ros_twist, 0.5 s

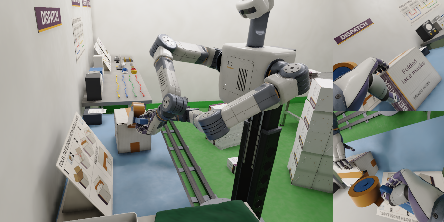R 544 -98 268, 36 -92 -13, -8 11 -99, 16, tips 19 32 125, 20 65 126, 4 60 125, -12 54 120, -27 58 109. L 390 -299 148, 54 -43 -72, -56 45 -69, 84, tips 15 3 124, 21 -96 125, 4 -96 125, -12 -97 122, -27 -96 107. Base. Camera 924 755 702, -47 -80 -38, -87 49 3

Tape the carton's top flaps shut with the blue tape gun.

right_twist: {linear: {x: 0.012, y: 0.055, z: -0.133}, angular: {x: -0.64, y: 0.16, z: 0.00}}
right_gripper: {position: 0.001}
right_thumb: {thumb_x: -0.005, thumb_y: 0.000, thumb_z: -0.001}
right_index: {index_x: 0.000, index_y: 0.000, index_z: 0.000}
right_middle: {middle_x: 0.000, middle_y: 0.000, middle_z: 0.000}
right_ring: {ring_x: 0.000, ring_y: 0.000, ring_z: 0.000}
right_little: {little_x: 0.000, little_y: 0.000, little_z: 0.000}
left_twist: {linear: {x: 0.000, y: 0.000, z: 0.000}, angular: {x: 0.00, y: 0.00, z: 0.00}}
left_gripper: {position: 0.069}
left_thumb: {thumb_x: 0.000, thumb_y: 0.000, thumb_z: 0.000}
left_index: {index_x: 0.000, index_y: 0.000, index_z: 0.000}
left_middle: {middle_x: -0.002, middle_y: 0.001, middle_z: -0.001}
left_ring: {ring_x: 0.000, ring_y: 0.000, ring_z: 0.000}
left_little: {little_x: 0.000, little_y: 0.000, little_z: 0.000}
cmd_vel: {linear: {x: 0.000, y: 0.000}, angular: {z: 0.000}}
